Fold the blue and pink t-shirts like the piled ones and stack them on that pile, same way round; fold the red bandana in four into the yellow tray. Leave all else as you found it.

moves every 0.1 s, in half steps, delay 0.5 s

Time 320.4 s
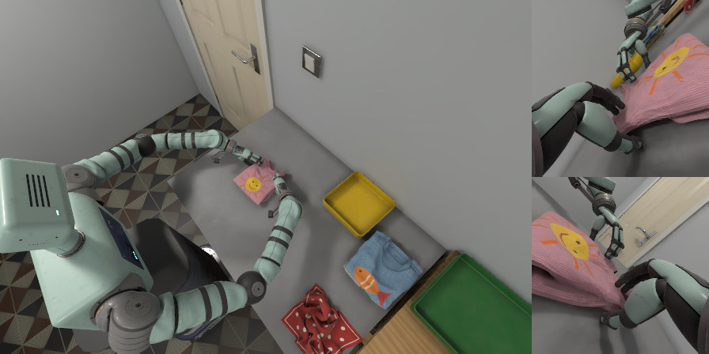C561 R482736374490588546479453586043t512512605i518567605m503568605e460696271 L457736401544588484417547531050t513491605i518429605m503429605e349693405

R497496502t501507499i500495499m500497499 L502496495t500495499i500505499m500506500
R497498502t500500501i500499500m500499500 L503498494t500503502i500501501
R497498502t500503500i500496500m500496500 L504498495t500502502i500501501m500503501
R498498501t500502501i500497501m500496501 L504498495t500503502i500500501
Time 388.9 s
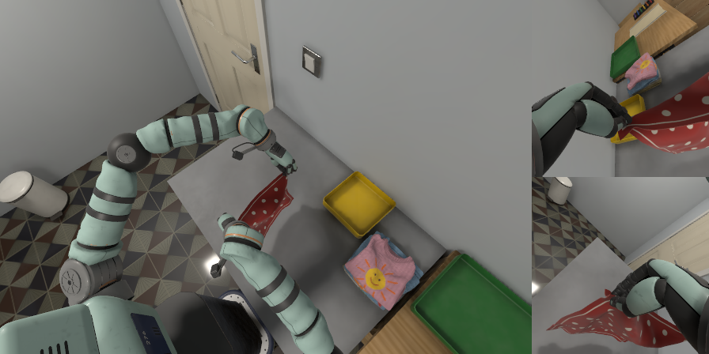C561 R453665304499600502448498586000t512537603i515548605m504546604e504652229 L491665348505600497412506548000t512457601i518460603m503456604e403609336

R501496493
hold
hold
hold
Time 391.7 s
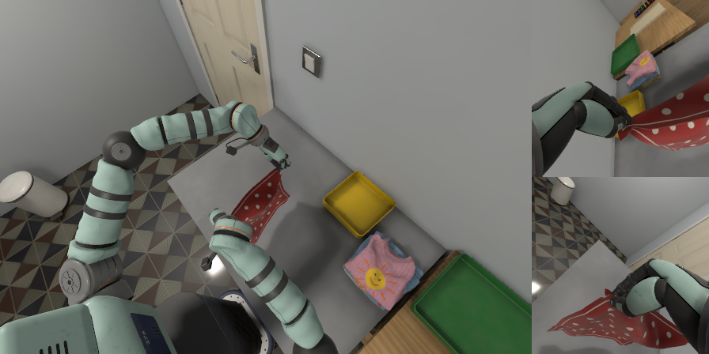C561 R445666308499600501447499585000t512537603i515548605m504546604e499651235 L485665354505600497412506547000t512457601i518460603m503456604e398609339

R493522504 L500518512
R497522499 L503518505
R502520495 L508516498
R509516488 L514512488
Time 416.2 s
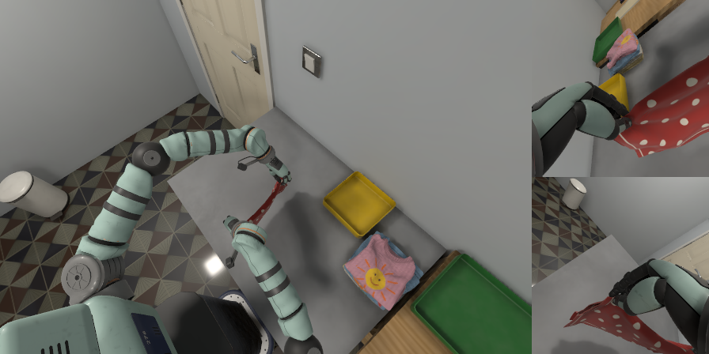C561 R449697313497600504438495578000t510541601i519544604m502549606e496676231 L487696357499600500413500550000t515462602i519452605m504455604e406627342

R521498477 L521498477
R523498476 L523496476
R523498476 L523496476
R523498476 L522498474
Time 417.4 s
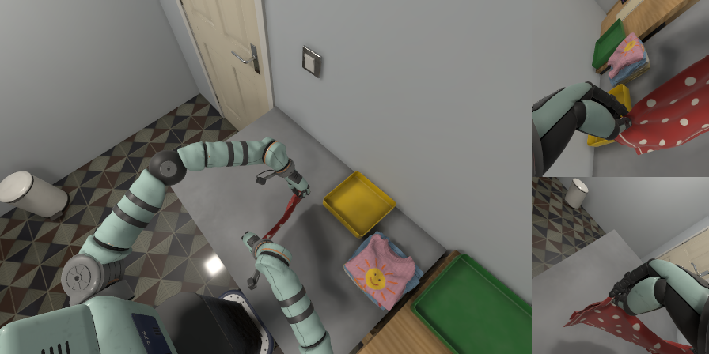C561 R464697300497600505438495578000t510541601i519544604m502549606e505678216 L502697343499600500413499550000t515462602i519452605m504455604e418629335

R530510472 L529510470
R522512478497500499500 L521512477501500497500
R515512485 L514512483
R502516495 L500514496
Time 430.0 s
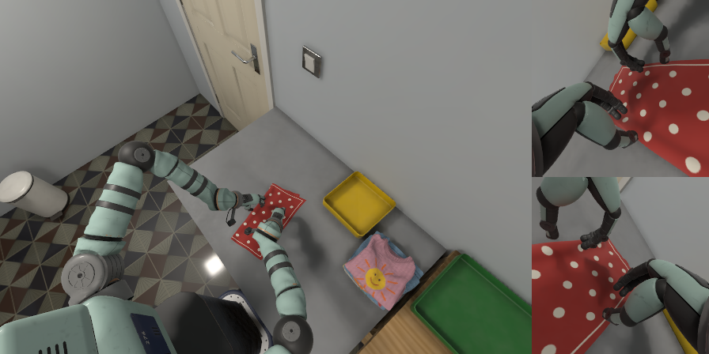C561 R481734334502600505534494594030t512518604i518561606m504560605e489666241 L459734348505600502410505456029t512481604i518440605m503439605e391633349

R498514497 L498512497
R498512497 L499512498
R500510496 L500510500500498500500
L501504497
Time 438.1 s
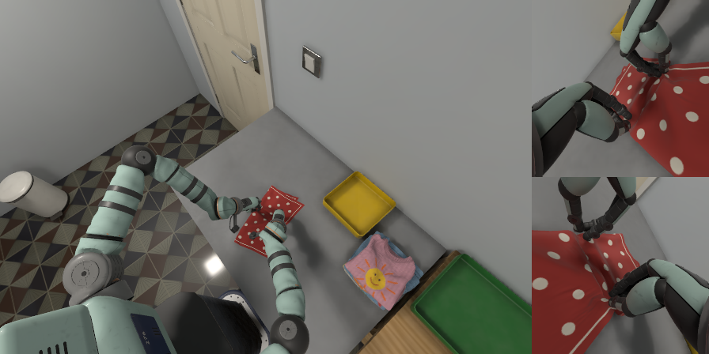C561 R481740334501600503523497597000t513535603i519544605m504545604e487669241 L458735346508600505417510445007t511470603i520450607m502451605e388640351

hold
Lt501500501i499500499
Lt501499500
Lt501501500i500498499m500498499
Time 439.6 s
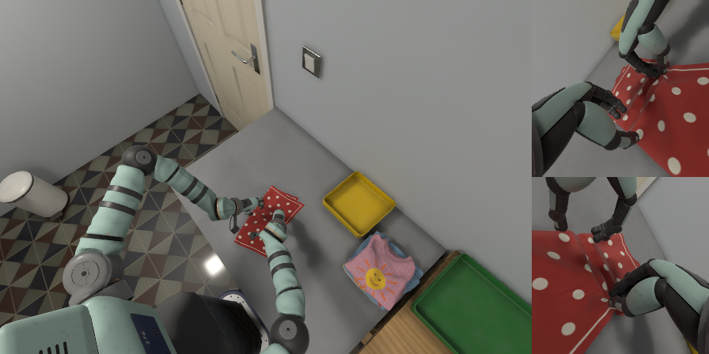C561 R481740334501600503523497597000t513535603i519544605m504545604e487669241 L459735346508600505417510445033t513483604i518438605m503438606e388641351

Re497498504
hold
hold
Lt500499500i500502500m501501499
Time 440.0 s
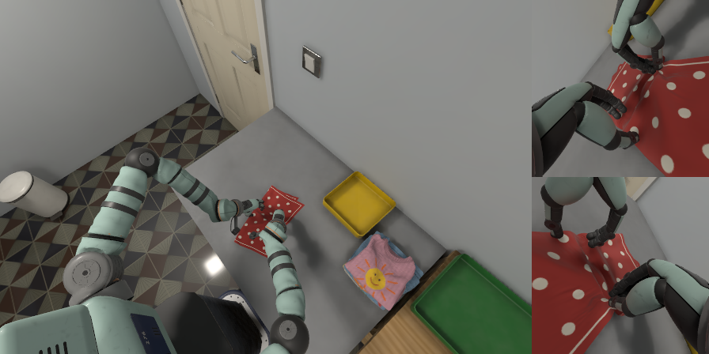C561 R481740334501600503523497597000t513535603i519544605m504545604e487669241 L458739346508600505417510445033t513483604i518438605m503438606e389644351

L502502499t501496500m501502499
Lt501489498i500507499m500504499
L500502500500500500500t502481495i499511497m500507498
Lt502475492i499515496m500509498
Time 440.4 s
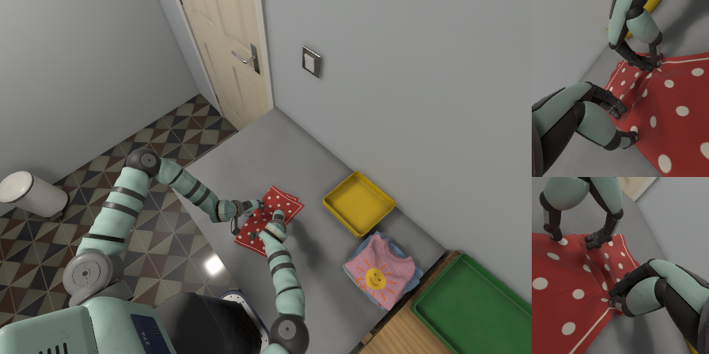C561 R481740334501600503523497597000t513535603i519544605m504545604e487669242 L458739345508600505417509445032t512483604i518438605m503438606e390643351

Lt502480493i499513496m500508498
Lt501489496m500506499
Lt501494499i500506499m500504500
Lt500496499m500503500
L501498497t500497500
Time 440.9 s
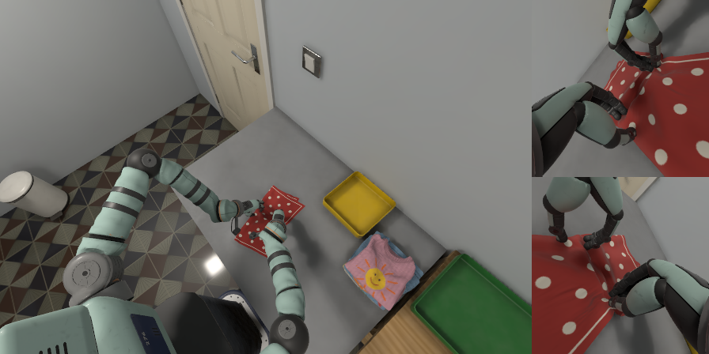C561 R481740334501600503523497597000t513535603i519544605m504545604e487669242 L459740346507600505417509445012t514470602i517447603m503444604e390644351

Lt500498500i500506499m500502501
Lt500499500i500505499
L499496498499500503500
Lt500497499i500506498m500502499
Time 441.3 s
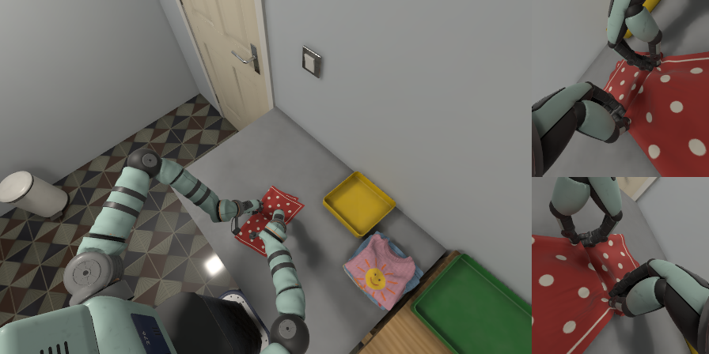C561 R481740334501600503523497597000t513535603i519544605m504545604e487669242 L459740346508600505417509445000t514461600i517450603m504451603e390644351

L502498499
Lt500494498i500508497m500503499
Lt501488495i500512496m500504499
Lt501485493i499513494m500505498
Lt501484492i499515494m500505498
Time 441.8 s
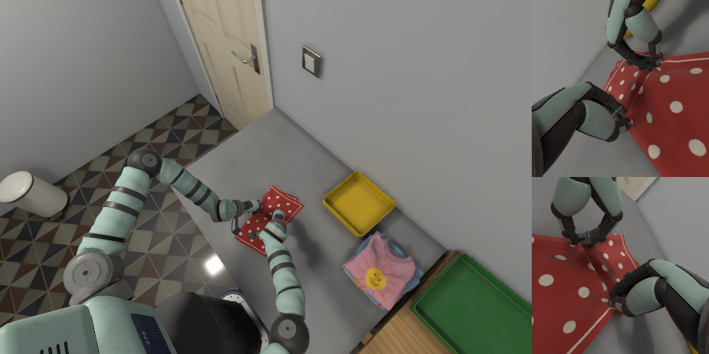C561 R481740334501600503523497597000t513535603i519544605m504545604e487669242 L459740346507600505417508445000t514462601i517451604m504453604e390643351

Lt501483491i499515493
Li499516493m501504498
Lt501483491
hold
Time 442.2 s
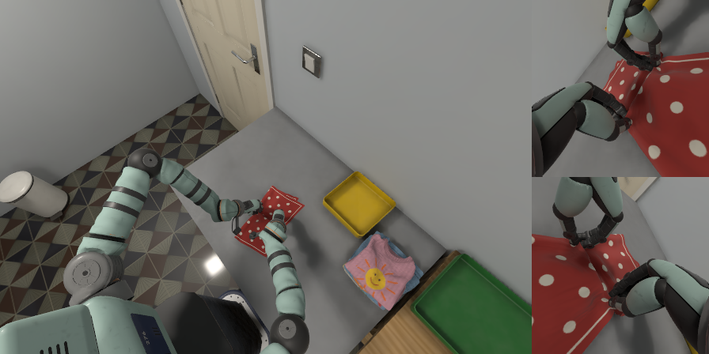C561 R481740334501600503523497597000t513535603i519544605m504545604e487669242 L459740346507600505417508445000t514461601i518452604m503456603e390643351

Li502517493m500502500
hold
R500498496 L497494499
R500492496 L497490499t503483491
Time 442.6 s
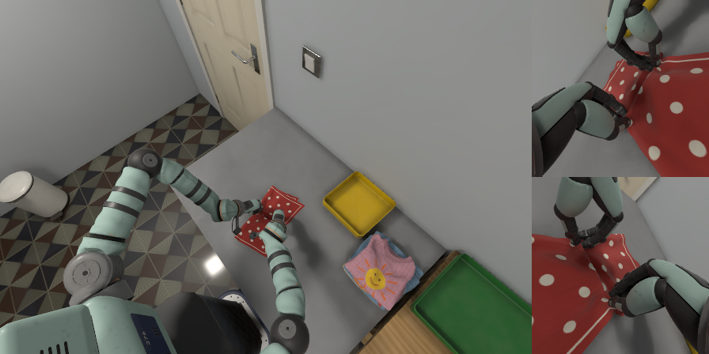C561 R481740334501600503523497597000t513535603i519544605m504545604e487669242 L459740346507600504417508445000t513460601i514451604m504459601e390643351

R501486497 L499484498i502518493
R503480496 L499480498
R500476496 L498476497t502482491m500502499
R497474495 L498474497
R500472496 L499474498
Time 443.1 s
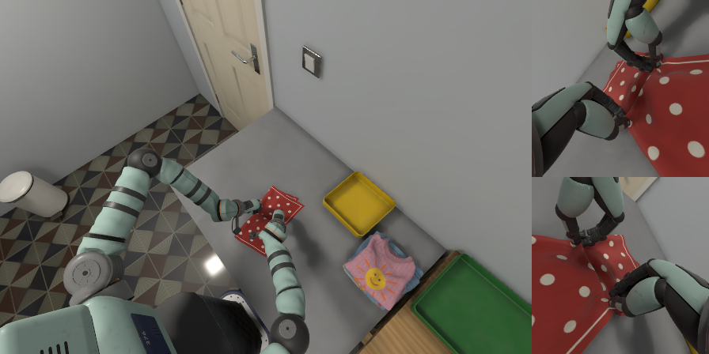C561 R481739334501600503523497597000t513536603i519544605m504545604e487669242 L459739346507600504417508445000t513460601i514452605m504460602e390643351

R500472496 L499474498t501482490m500502500
R500474496 L499472498
R500474496 L498472497t501481490i493517492
R501474497 L498474497
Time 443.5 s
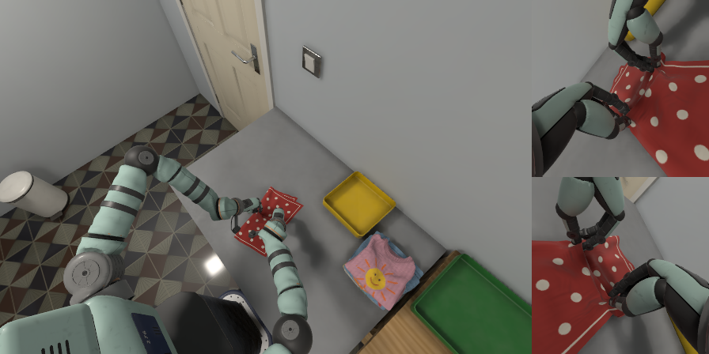C561 R481735334501600503523497597000t513536603i519544605m504544604e489666241 L459735346507600505417508445000t515460601i523453605m504461601e389639351

R500476496 L499478498
R500480496 L499480498i495519491m501501499e501482497
R501482497 L499482498
R501486497 L501486497i496520491m500502499
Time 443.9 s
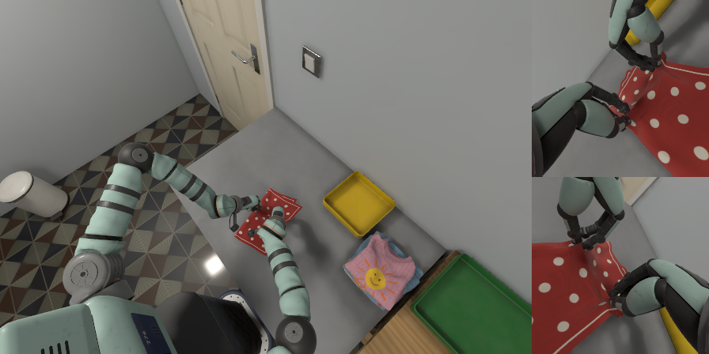C561 R481730334501600503523497597000t513536603i519544605m504544604e491663241 L459730346507600505417508445000t515459601i523453605m504463601e387635351

Lt503482490
hold
hold
Li498521490
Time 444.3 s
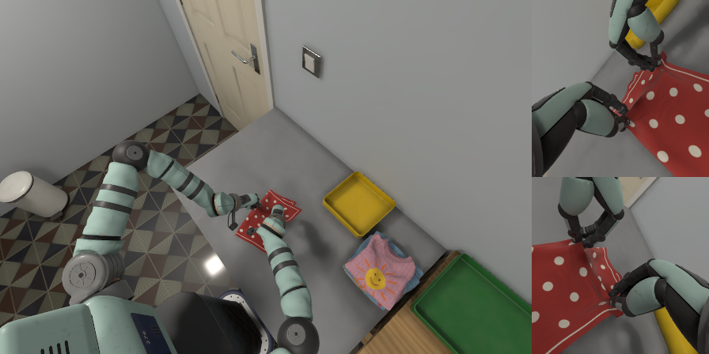C561 R481726334501600503523497597000t513536603i519544605m504544604e492660240 L459726346507600505417508445000t513458601i518452606m504462601e386632350

hold
Lt503481489
hold
hold
hold
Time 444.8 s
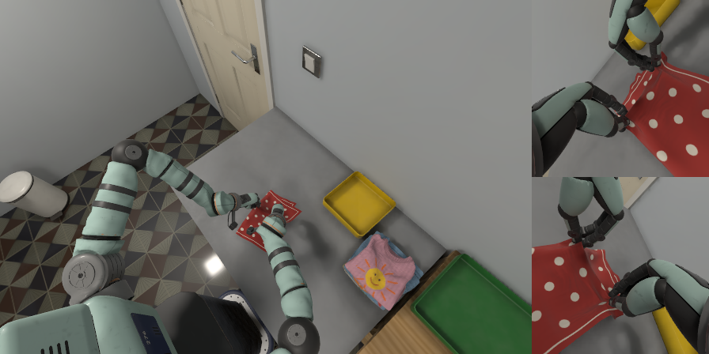C561 R481725334501600502523497597000t513536603i519544605m504544604e492660240 L459725346506600505417508445000t513458602i518452606m503463601e386631350

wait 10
R500490496 L499488498
R500482496 L499480498
R500476496 L498476497
R498472497 L498474497
R499470498 L499470498
R501468497e503478501 L499468498
R500468496 L499468498e486488499
R500470496 L500470496e488496500
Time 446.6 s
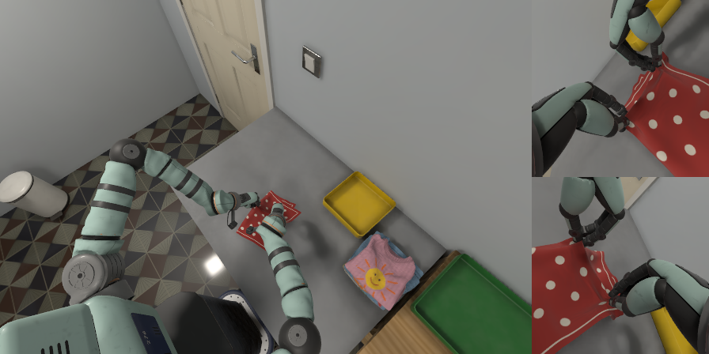C561 R481723333501600502523497597000t513536603i519544605m504544604e493658240 L459722346507600505417508445000t513458602i518452606m503463601e385629350

R500476496 L498476497
R501478497 L499480498
L499488498
hold
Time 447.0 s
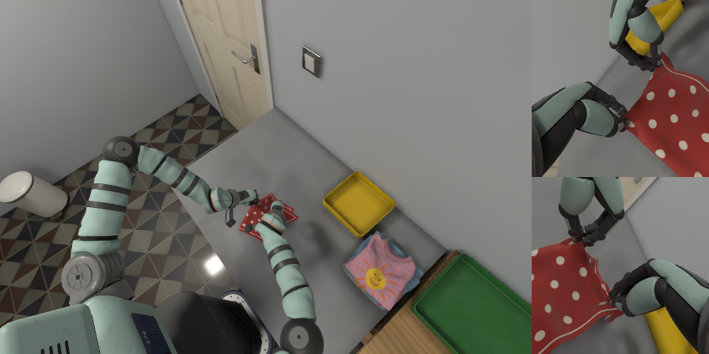C561 R481717334501600503523497597000t513536603i519544605m504544604e494655240 L459717346507600504417508445000t513458602i518452606m503463601e383626349

hold
R500496496
hold
hold
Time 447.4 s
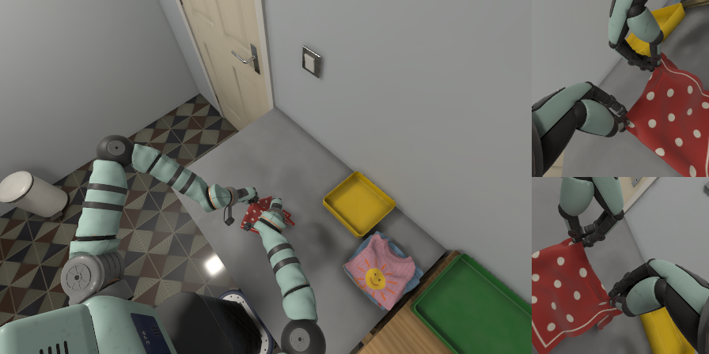C561 R481713334501600503523497597000t513536603i519544605m504544604e495652240 L459713346507600505417508445000t513458601i518452606m503463601e381624349

L498494497
R501490497 L499488498
R501482497 L499482498
R500476496 L498476497
R500472496 L500472496
R500468496 L500468496
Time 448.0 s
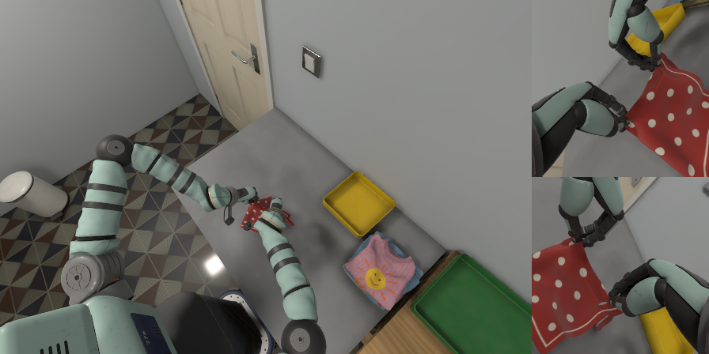C561 R481713334501600502523497597000t513536603i519544605m504544604e495651240 L459713346506600505417508445000t513458602i518452606m503463601e380624349

R500466496 L499466498
R498466497 L499466498
R498468497 L499466498
R501468497 L499468498e487494498
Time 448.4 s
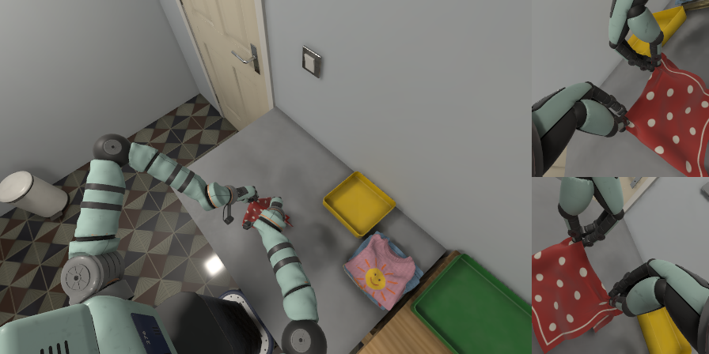C561 R481709334501600503523497597000t513536603i519544605m504544604e495649239 L459709346507600505417508445000t513458602i518452606m503463601e379622348

R500470496 L498472497e488498500
R500474496 L498474497e490496499
R500478496 L499478498
hold
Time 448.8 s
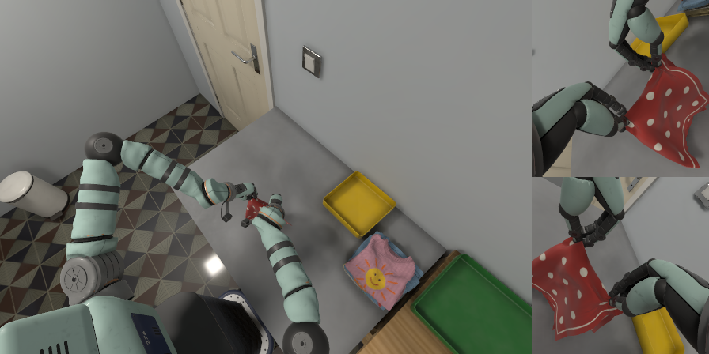C561 R481704334501600503523497597000t513536603i519544605m504544604e496646239 L459703346506600505417508445000t513458602i518452606m503463601e377619347

R501494497 L501494497
hold
L498496497
hold
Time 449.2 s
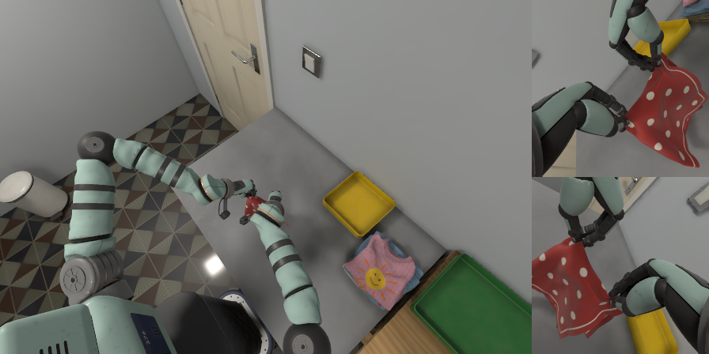C561 R481697333501600502523497597000t513536603i519544605m504544604e496643239 L459697346507600505417508445000t513458602i518452606m503463601e374617347

hold
hold
hold
hold
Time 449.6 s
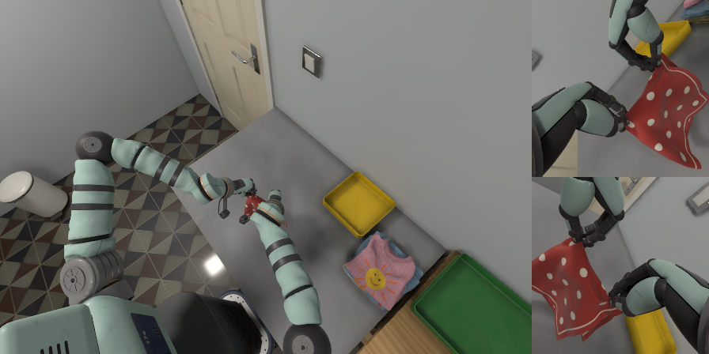C561 R481697334501600502523497597000t513536603i519544605m504544604e496642239 L459696346506600505417508445000t513458602i518452606m503463601e374617347

hold
hold
hold
hold
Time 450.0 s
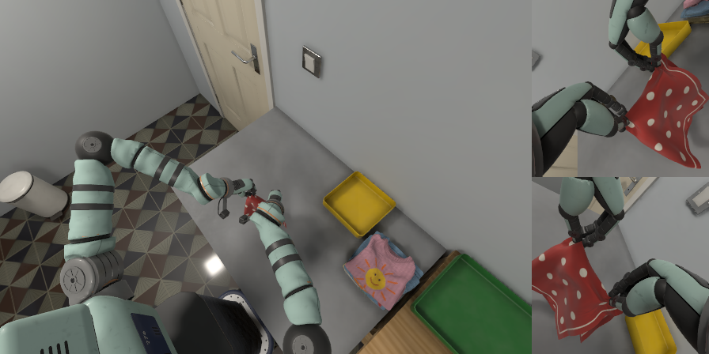C561 R481697334501600502523497597000t513536603i519544605m504544604e496642239 L459696346506600505417508445000t513458602i518452606m503463601e374617347

hold
hold
hold
hold
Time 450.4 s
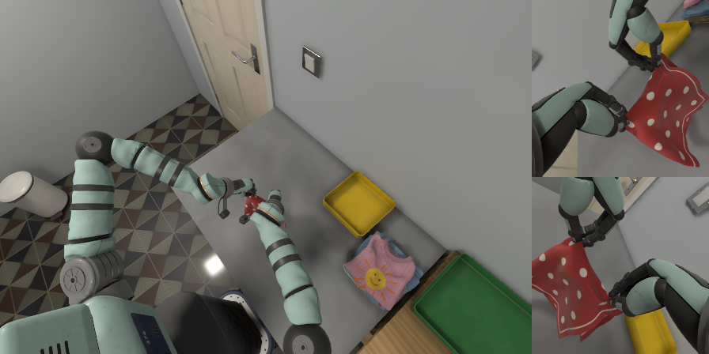C561 R481697334501600502523497597000t513536603i519544605m504544604e496642239 L459696346506600505417508445000t513458602i518452606m503463601e374617347

hold
hold
L501496497
R510494492503502498500 L509494495502502499500
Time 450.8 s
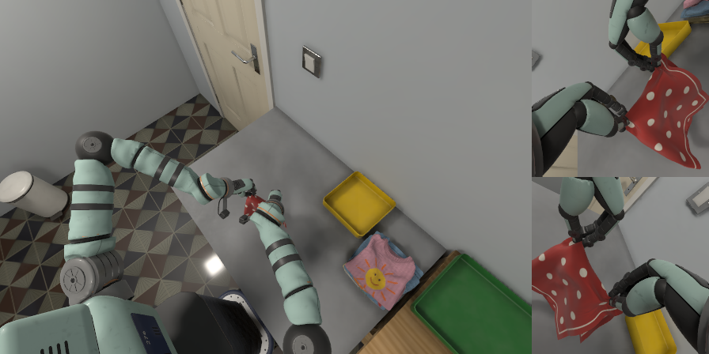C561 R481697334501600502523497597000t513536603i519544605m504544604e496642239 L459696346506600505417508445000t513458602i518452606m503463601e374617347

R518492488505504497500 L518492492504504495500
R524490486504504495500 L527490492506506494500
R526490485505504493500 L531488490506506494500
R531490485507506492500 L534488491507506492500
R532490484508506493500 L536488491507506492500
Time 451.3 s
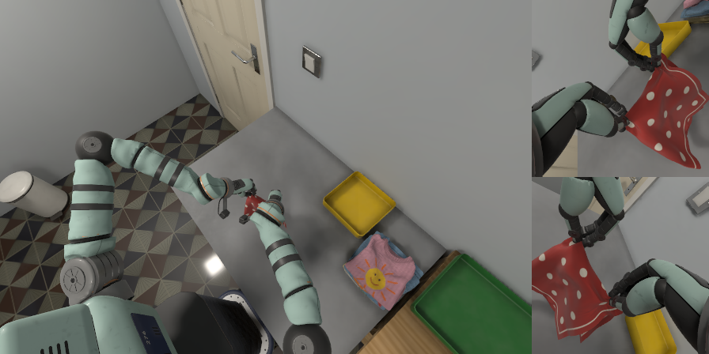C561 R481697334501600503523497597000t513536603i519544605m504544604e497642238 L459696346507600505417508445000t513458602i518452606m503463601e374617347

R535488485508508493500 L538488490507506492500
R537488484509508491500 L541488491509508491500
R539488483509508491500e514492483 L544488489510510490500
R541488484509508491500 L547488490509508488500
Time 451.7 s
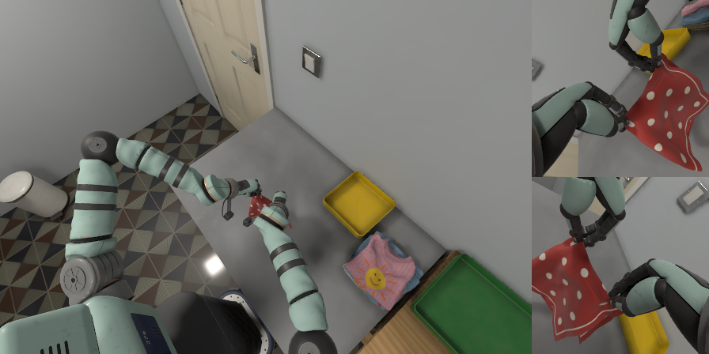C561 R487695331506600507527492596000t513536603i519544605m504544604e500641235 L465695345511599508415513449000t513458602i518452606m503463601e379617347

R542488486508508489500 L548488492509508488500
R545490486509510488500 L551488492510510490500e538508495
R547492485510510490500 L551490492510510490500
R548492487511508491500 L553490493510508490500
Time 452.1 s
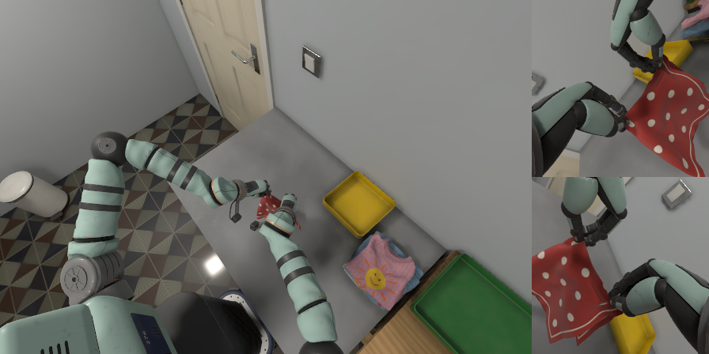C561 R495693329512598512531484594000t513536603i519544605m504544604e504640230 L474693343518598513413522455000t513458602i518452606m503463601e385619347

R549490489513508490500 L553490493512508489500
R549490489512508489500 L553490493512508489500
R547492490512506489500 L553492496512506489500
R547492490513506490500 L553492496513506490500
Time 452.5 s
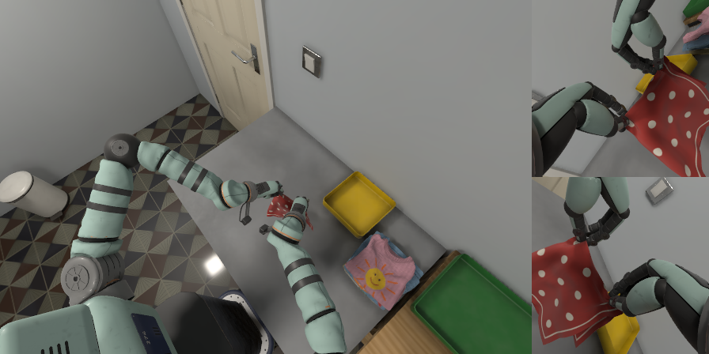C561 R505692326521596518536475590000t513536603i519544605m504544604e507640226 L486691342526595519413531463000t513458601i518452606m503463601e393621346

R548492492511508491500 L551492497513508490500e541516487
R549494493511508491500 L552492499512508489500
R545492495511506491500 L550492500510506490500
R543494495511506491500 L548492501511506491500
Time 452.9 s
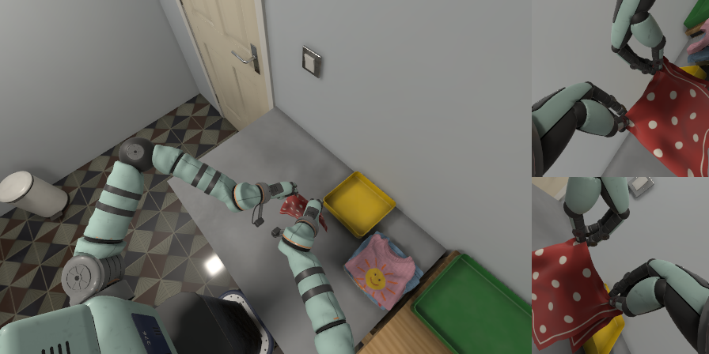C561 R516690325529592525539465585000t513536603i519544605m504544604e510643221 L498690341534591524413541471000t513458602i518452606m503463601e401625344

R541494496511506491500e501512497 L544492501511506491500
R539494497511506491500 L542494502509506491500
R537496498510506492500 L539496501509506491500
R536496498508506493500 L538496502510506492500
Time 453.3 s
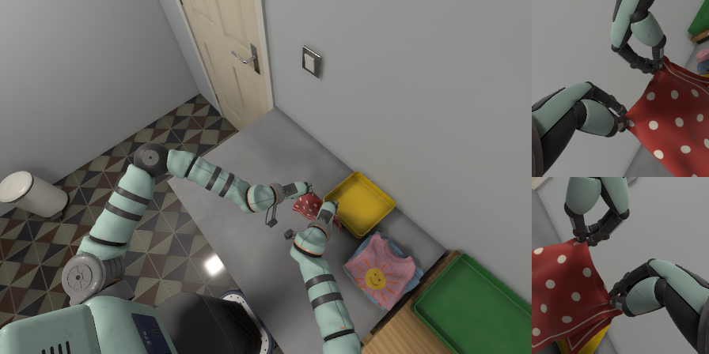C561 R528689324537588531541455580000t513536603i519544605m504544604e511646218 L510689342542585530415549480000t513458602i518452606m503463601e409629342

R532494500508506493500 L533496502508504493500
R530496500508504493500 L529496502508504493500
R524496498508504493500 L526496502508504493500
R520496498506504494500 L523494501506504494500
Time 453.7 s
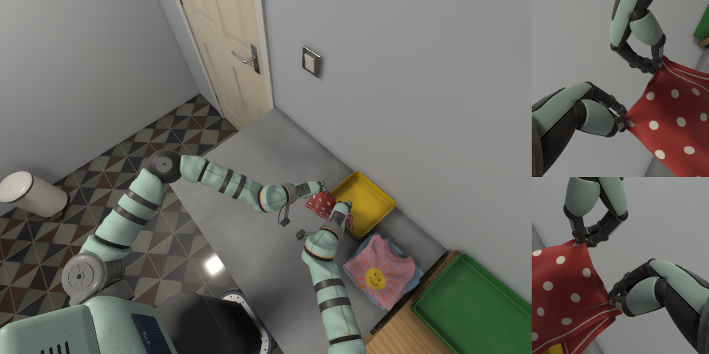C561 R536688323542583535541448575000t513536603i519544605m504544604e512648217 L520688342548581534417554486000t513458602i518452606m503463601e413633340

R511496499 L512494500
R503496498 L502496499
hold
hold
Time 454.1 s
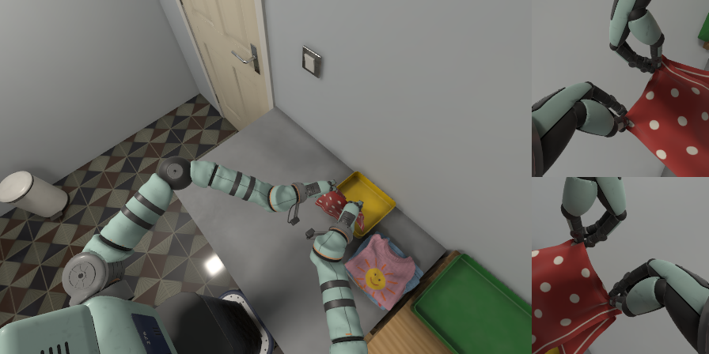C561 R544688324548579538541442570000t513536603i519544605m504544604e512651217 L528688343553577537420559493000t513458601i518452606m503463601e418638337

hold
hold
R497496499 L497496499
L496496500
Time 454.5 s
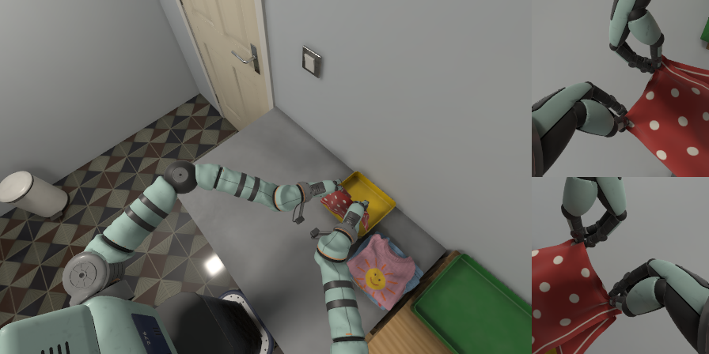C561 R547688324550577539541439568000t513536603i519544605m504544604e511653217 L532688343555574538421561496000t513458601i518452606m503463601e420640336

hold
hold
hold
R498494497
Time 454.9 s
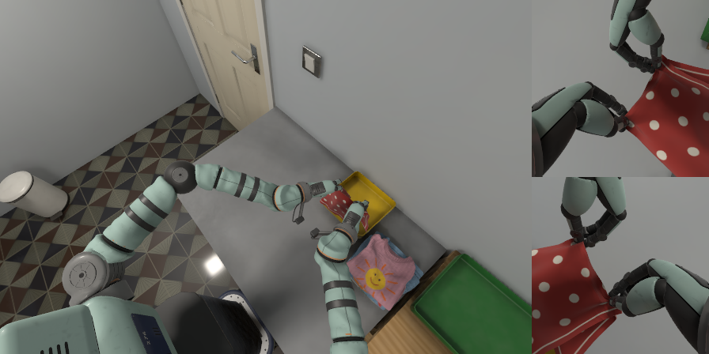C561 R547688324550577539541439568000t513536603i519544605m504544604e511653218 L531688343555574538421561496000t513458601i518452606m503463601e420640336

Re502498503 Le505498497
L497494499
Re505508502 Le504504503
R499492498e510510501 Le503506505
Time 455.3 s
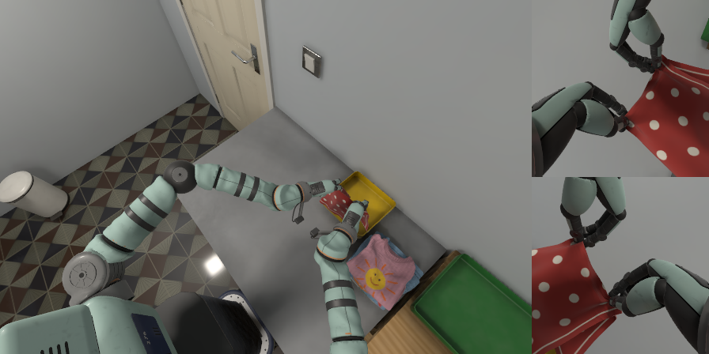C561 R547688324550577539541439568000t513536603i519544605m504544604e511653218 L531687344555574538421561496000t513458601i518452606m503463601e420640336

Re512514500 L497496499e502510508
R499492498e512514500 Le502508508
Re513516499 Le502508508
R496494497502500499500e516518500 L496492497e500510509
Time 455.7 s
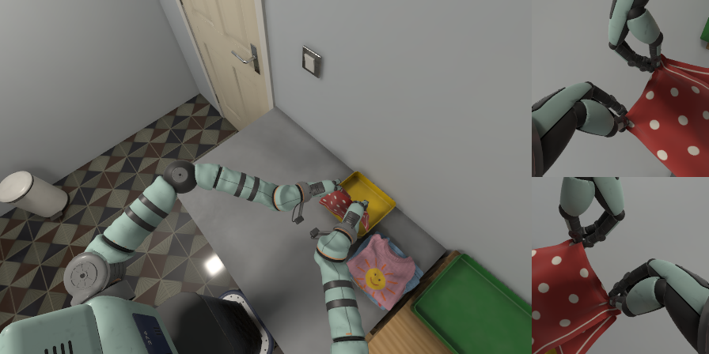C561 R547687324550577539541439568000t513536603i519544605m504544604e512653217 L531687344555574538421561496000t513458601i518452606m503463601e420639336

Re516520500 Le500512509
Re516520500 Le500512509
Re517522502 Le502514508
Re517526502 Le500516509
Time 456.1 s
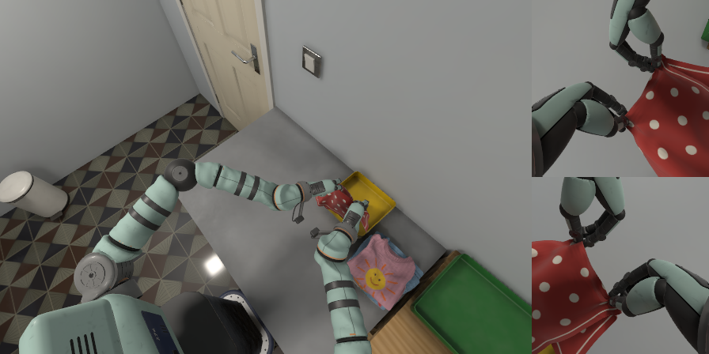C561 R547687324550577539541439568000t513536603i519544605m504544604e514655217 L531687344555574538421561496000t513458601i518452606m503463601e420641338

Re517526502 Le500518509
Re515524503 Le502518508
Re515526503 Le501518506
R498494497e514526504 Le501518506
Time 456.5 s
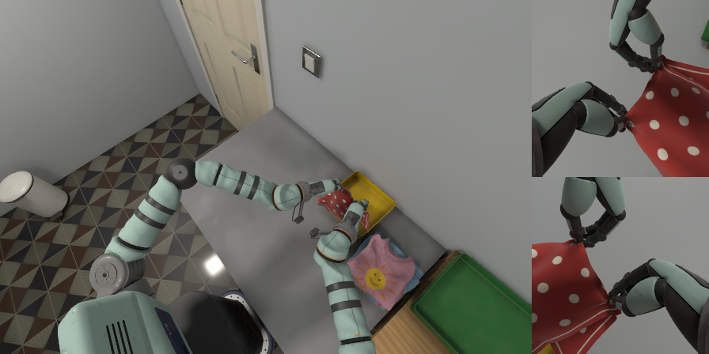C561 R547687324550577540541438567000t513536603i519544605m504544604e518659216 L531687344555574538421561496000t513458601i518452606m503463601e420642340

R498496497e514526504 L496498497e503520505
Re513524507 Le503520505
R499498498e510524506 L499498498e505520504
R499496498e507518505 L500496500e504516503
